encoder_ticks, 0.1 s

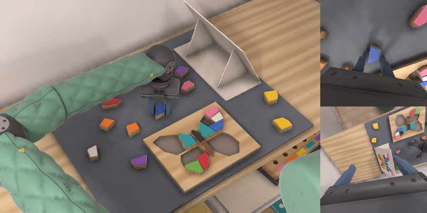R joints -19 131 33 106 129 -86 33, 666 -391 430, 0 0 -100, 0 100 0, 110. L joints 95 24 -103 99 -88 78 42, 752 -37 30, 0 0 -100, -54 -84 0, 38. Torso joints 560. Camera -71 392 1092, 59 -31 -75, -46 -89 0
1836,3541,2418,3250,3516,1066,2424,110,3126,2319,877,3178,1049,2936,2526,38,560

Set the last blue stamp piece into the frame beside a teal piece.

1836,3541,2418,3250,3515,1066,2423,110,3126,2319,877,3177,1049,2937,2525,23,560
